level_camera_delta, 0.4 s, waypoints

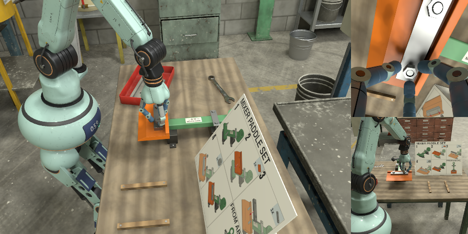R -92 660 827, 1 100 0, 99 0 -11, 29, tips 0 -22 147, 20 11 146, -20 11 146. Base. Camera 783, -3 62 78, 100 4 0

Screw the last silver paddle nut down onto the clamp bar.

R500500500500404499501t500499500i500500500m500500500 B500500500
